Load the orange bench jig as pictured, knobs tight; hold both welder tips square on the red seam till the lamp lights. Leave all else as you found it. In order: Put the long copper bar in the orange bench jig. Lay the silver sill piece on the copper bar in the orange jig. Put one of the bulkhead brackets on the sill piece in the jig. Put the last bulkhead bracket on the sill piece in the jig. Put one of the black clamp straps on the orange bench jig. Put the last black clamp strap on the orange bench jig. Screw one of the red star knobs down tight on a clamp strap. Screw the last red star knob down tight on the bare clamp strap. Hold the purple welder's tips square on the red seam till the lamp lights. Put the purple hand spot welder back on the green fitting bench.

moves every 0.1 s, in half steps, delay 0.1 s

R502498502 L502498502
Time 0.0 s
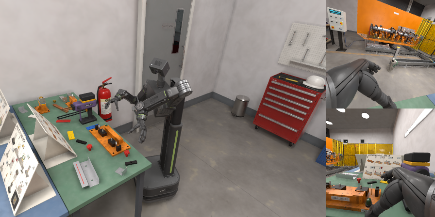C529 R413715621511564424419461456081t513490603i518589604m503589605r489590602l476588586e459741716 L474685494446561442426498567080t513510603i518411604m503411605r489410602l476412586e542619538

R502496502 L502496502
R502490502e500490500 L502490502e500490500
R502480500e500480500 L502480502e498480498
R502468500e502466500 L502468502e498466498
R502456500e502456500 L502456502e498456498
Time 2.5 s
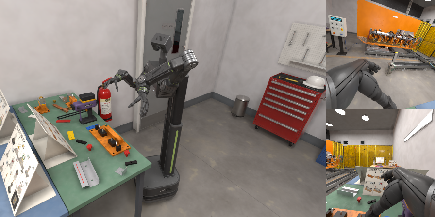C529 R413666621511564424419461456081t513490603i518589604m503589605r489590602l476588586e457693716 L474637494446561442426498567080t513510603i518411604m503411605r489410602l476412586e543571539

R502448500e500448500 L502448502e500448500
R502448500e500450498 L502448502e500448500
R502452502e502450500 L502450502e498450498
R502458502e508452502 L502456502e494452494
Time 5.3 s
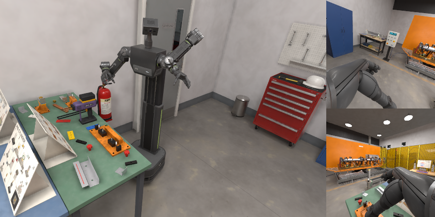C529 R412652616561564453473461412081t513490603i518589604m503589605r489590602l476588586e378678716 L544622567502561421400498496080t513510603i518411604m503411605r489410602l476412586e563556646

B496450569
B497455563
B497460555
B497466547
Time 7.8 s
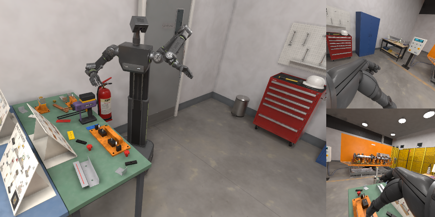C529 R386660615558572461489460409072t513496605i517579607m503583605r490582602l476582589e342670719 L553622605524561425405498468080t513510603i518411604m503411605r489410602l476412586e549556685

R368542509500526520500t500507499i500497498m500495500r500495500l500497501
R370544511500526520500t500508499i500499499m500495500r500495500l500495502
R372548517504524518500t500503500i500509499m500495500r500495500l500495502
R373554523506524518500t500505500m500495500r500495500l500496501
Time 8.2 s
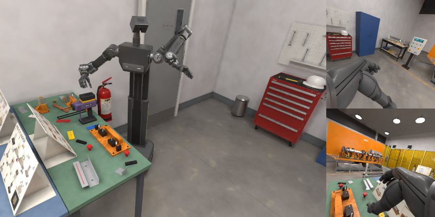C529 R363668615543577454480458412061t513504604i517578606m503577605r490576602l477576591e341666728 L553622604524561425405498468080t513510603i518411604m503411605r489410602l476412586e549556685

R377558531510522516500m500495500
R381564537512520514500t500506500i500495501m500499500r500501500l500502499
R387568546516518512500t501515499i500488502m500497500r500502500l500502499
R393574552520518510500t500501500i500497500r500498500l500499500
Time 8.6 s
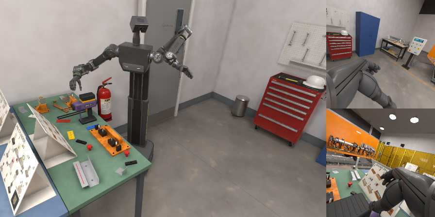C529 R342678620530583453473460412057t513508605i517583606m503573605r490573602l477574592e341662735 L553622604524561425405498468080t513510603i518411604m503411605r489410602l476412586e549556685

R399578558522516508500i500498498
R405580564524516507500i500501497
R407582566526514505500i500498498l500499500
R411582568528514503500i500494499
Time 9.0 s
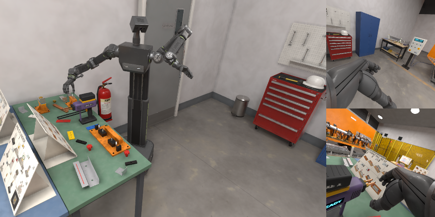C529 R324692630523590462467470411051t513509605i517576606m503571605r490571602l477573592e341659740 L553622604524561425405498468080t513510603i518411604m503411605r489410602l476412586e549556685

R411582568528514503500t500509499i500498500m500497499
R411582568528514505500t501520497i500493500m500494499
R411582568528514505500t500499500i500498500m500500501
R411582568528514505500m500502501
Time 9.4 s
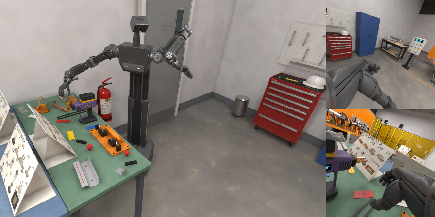C529 R306708643518595477459486410035t513521603i517570605m503567605r490570602l477572592e339657740 L553622604524561425405498468080t513510603i518411604m503411605r489410602l476412586e549556685

R411582568528514503500
R411582566528514503500
R415578564526512505500
R423572558524512505500
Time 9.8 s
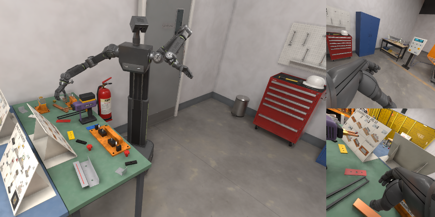C529 R292721653517598489453498412048t513509605i517570605m503570606r490570602l477572592e337657735 L553622605524561425405498468080t513510603i518411604m503411605r489410602l476412586e549556685

R439558547518508504500
R457540533514506502500
R478522520508504502500
hold
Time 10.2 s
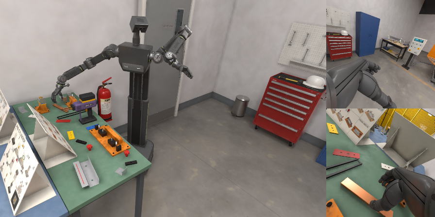C529 R281731661515599499449507415048t513509605i517570605m503570606r490570602l477572592e336658729 L553622604524561425405498468080t513510603i518411604m503411605r489410602l476412586e549556685

hold
hold
hold
hold
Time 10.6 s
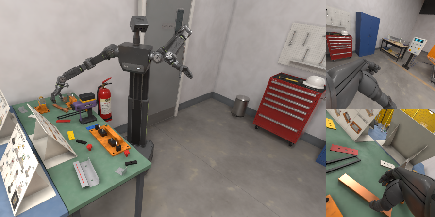C529 R281731662514599499448507415048t513509605i517570605m503570606r490570602l477572592e336658729 L553622604524561425405498468080t513510603i518411604m503411605r489410602l476412586e549556685

hold
R502498502
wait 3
R508518498
R512540496
R514558494
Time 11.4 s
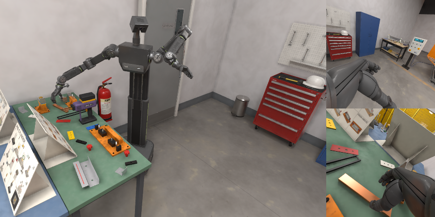C529 R282733662514599499448507415048t513509605i517570605m503570606r490570602l477572592e336660728 L553622605524561425405498468080t513510603i518411604m503411605r489410602l476412586e549556685

R512562496
R510556496
R506546498
R504528500
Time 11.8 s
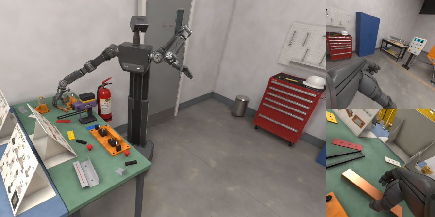C529 R284743661515599499448507415048t513509605i517570605m503570606r490570602l477572592e339666723 L553622604524561425405498468080t513510603i518411604m503411605r489410602l476412586e549556685

R502512502
hold
hold
hold
hold
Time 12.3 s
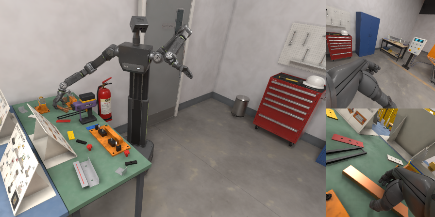C529 R284746661514599499448507415048t513509605i517570605m503570606r490570602l477572592e340666721 L553622604524561425405498468080t513510603i518411604m503411605r489410602l476412586e549556685

R500498502
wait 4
R502502502
R502504502
R502508502
R500508502502500502500
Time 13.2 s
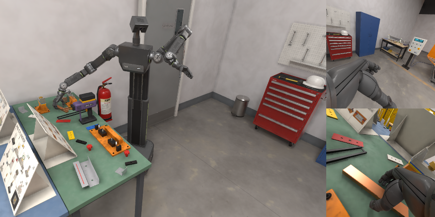C529 R284747661514599499448507415048t513509605i517570605m503570606r490570602l477572592e340667721 L553622604524561425405498468080t513510603i518411604m503411605r489410602l476412586e549556685

R500508502
R502506502
R502498502500500500500
hold
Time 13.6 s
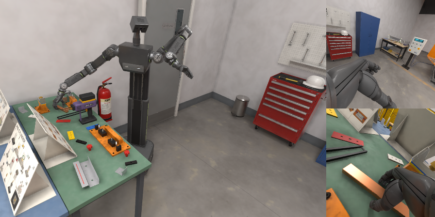C529 R284747661513599500448507415048t513509605i517570605m503570605r490570602l477572592e340667720 L553622604524561425405498468080t513510603i518411604m503411605r489410602l476412586e549556685

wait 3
Rm499501500
R500498502
R500496502
Rt500505500i500495500m500495500r500495500l500495500
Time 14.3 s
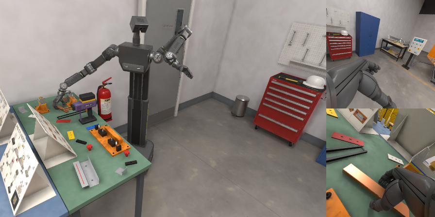C529 R284747661514599500448507415049t513509605i517570605m503570605r490570602l477572592e340667721 L553622604524561425405498468080t513510603i518411604m503411605r489410602l476412586e549556685

hold
Rt500505500r500495500l500495500
Rt500504500i500495500m500495500r500495500l500495500
Rt500504500i500495500m500495500r500495500l500495500
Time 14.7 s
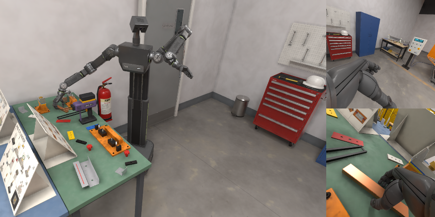C529 R283747661514599500448507415038t513514605i517565605m503565605r490565602l477566592e340667721 L553622604524561425405498468080t513510603i518411604m503411605r489410602l476412586e549556685

Rt500504500i500495500m500495500r500495500l500495500
Rt500504500i500495500m500495500r500495500l500495500
Rt500504500i500495500m500495500r500495500l500495500
Rt500504500i500495500m500495500r500495500l500495500
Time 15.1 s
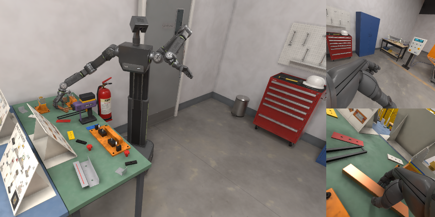C529 R283747661514599500448507415028t513519605i517559605m503559605r490559602l477560592e340667721 L553622604524561425405498468080t513510603i518411604m503411605r489410602l476412586e549556685

Rt500505500i500499500m501500500r500495500l500495500
Rt500505500r500500499l500495500
Rt500504499i500497499m500498499r500499499l500495500
Rt501513497i500491498m500494499r500497499l500497500
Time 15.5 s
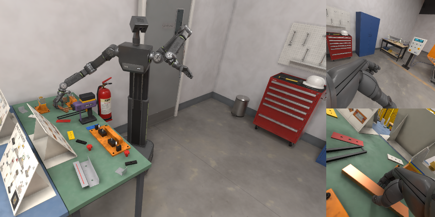C529 R283747661514599500448507415024t513522605i517558606m504559605r490558602l477554592e340667721 L553622604524561425405498468080t513510603i518411604m503411605r489410602l476412586e549556685

Rt502521493i500486496m500492498r500497499
Rt502524491i500485495m500492497r500496499
R502496502t502525490i500485495m500491497l500499500
R502484502l500498500
R502466502t502524491
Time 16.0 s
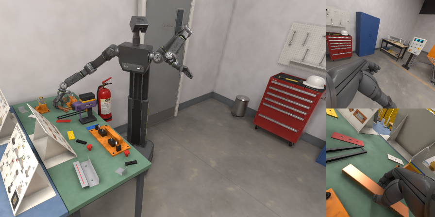C529 R283747661514599500448507415021t513523604i518556605m503556605r489557602l477553592e340667721 L553622604524561425405498468080t513510603i518411604m503411605r489410602l476412586e549556685

R500448502
R502434502
R502430502
R504438500
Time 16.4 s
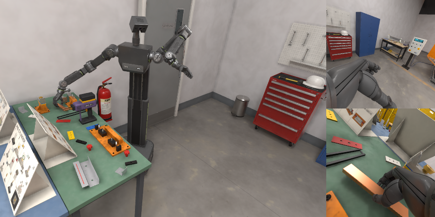C529 R283739661513599500448507415021t514523604i518556605m503556606r489556602l477551592e338662728 L553622604524561425405498468080t513510603i518411604m503411605r489410602l476412586e549556685

R502456500
R502474500
R502486500
hold
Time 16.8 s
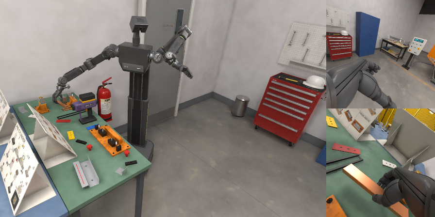C529 R283733661513599500448507415021t514523604i518556605m503556606r489556602l477551592e336659730 L553622604524561425405498468080t513510603i518411604m503411605r489410602l476412586e549556685

hold
hold
hold
hold
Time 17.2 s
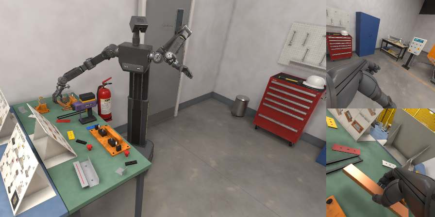C529 R283733661514599500448507415021t514523604i518556605m503556606r489556602l477551592e336659730 L553622604524561425405498468080t513510603i518411604m503411605r489410602l476412586e549556685

hold
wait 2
R510476484
R519456462t500525491l501499500
R531432435
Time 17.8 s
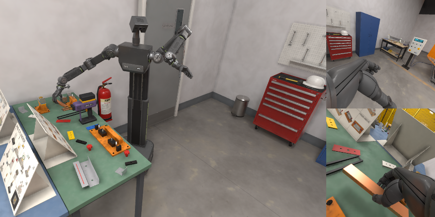C529 R285729657514599500448507415021t513523604i518556605m503556606r489556602l477551592e336658730 L553622604524561425405498468080t513510603i518411604m503411605r489410602l476412586e549556685

R540418417498498500500
R544408407
R546404403
R546402403498498500500
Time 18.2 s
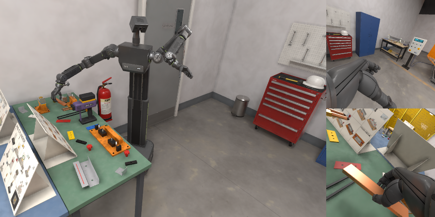C529 R291717643513599500449507414021t513523605i518556605m503556606r489556602l477551592e332654727 L553622604524561425405498468080t513510603i518411604m503411605r489410602l476412586e549556685

R544402403
R546404403
R550408401498498500500
R558414399
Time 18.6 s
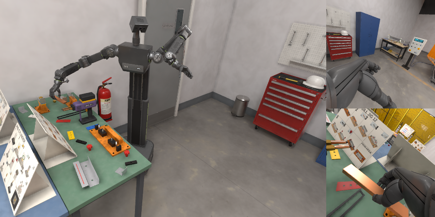C529 R300700623513599500450506414021t513523605i518556605m503556606r489556602l477551592e328651717 L553622604524561425405498468080t513510603i518411604m503411605r489410602l476412586e549556685

R566424397498498500500
R576438398496498500500
R584452398496496500500
R594468400i499485495l499499499
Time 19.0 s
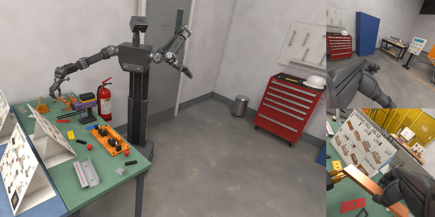C529 R311692608513599499450506413021t513523605i518556605m503556606r489556602l477551592e330654703 L553622604524561425405498468080t513510603i518411604m503411605r489410602l476412586e549556685

R600482402498496500500
R606494406
R608504410498496500500
R610510412
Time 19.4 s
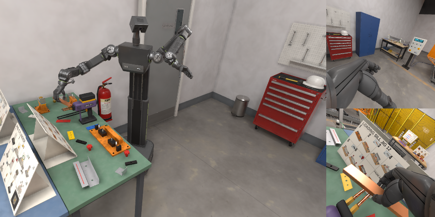C529 R328691591513599499452506412021t513523604i518556605m503556606r489556602l476550591e337659686 L553622604524561425405498468080t513510603i518411604m503411605r489410602l476412586e549556685

R610514414
R612516416498498500500
R612518418
R616520422m501491496
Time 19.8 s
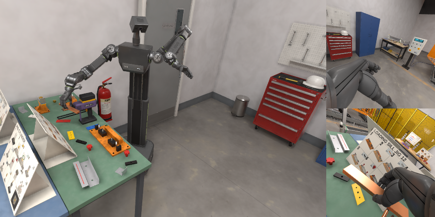C529 R349695574514599499453506412021t513523604i518556605m503556606r489556602l476550591e348663672 L553622604524561425405498468080t513510603i518411604m503411605r489410602l476412586e549556686

R620522431
R623526443498502500500
R627530457498506500500
R631536475498510500500
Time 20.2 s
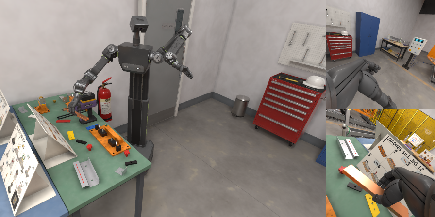C529 R368700564513599499452505412021t513523605i518556605m504556605r489556602l476550591e361665660 L553622604524561425405498468080t513510603i518411604m503411605r489410602l476412586e549556686

R632540489498512500500
R632542505498514500500e574522484
R632544515498516500500e562516487
R630544525498518500500e562516491
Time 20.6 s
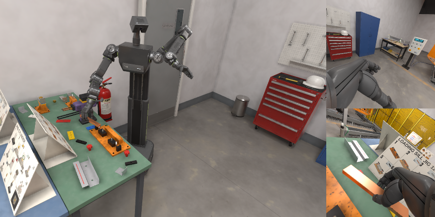C529 R391708563513599497445504417021t513523605i518556605m504556605r489556602l476550591e374669657 L553622604524561425405498468080t513510603i518411604m503411605r489410602l476412586e549556686

R627546531500520500500e570518493
R625550533500520500500t503517493i500490497m500494499l501500500e582518496
R623556531500518500500i500493498m500497500r500499500e588516496
R494498500500500500500t501488506i500506503m500504503r500500501l500499501e498498498
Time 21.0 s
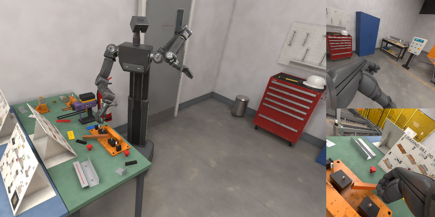C529 R413717568512599495436504424000t513541599i518546603m504547603r489553601l477550591e387672656 L554622605524561425405498468080t513510603i518411604m503411605r489410602l476412586e549556686

Rt500491505i500502502m500499502r500497501l500496501
Rt500494504i500500502r500497501
Rt500501502i500497501m500496501r500496500l500494500
Rt500503500i500495500m500496500r500495500
